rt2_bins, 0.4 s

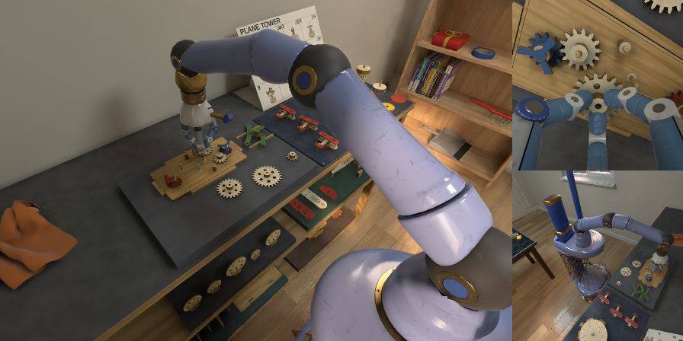R 684 -29 92, 1 1 -100, 15 99 1, 12, tips 0 -14 146, 13 8 146, -11 6 146. Base. Camera 162 329 606, 47 -53 -71, -75 -66 0

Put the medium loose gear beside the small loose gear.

0 127 129 120 127 131 135 255 128 128 128 129 127 128 127 129 128 128 128 128
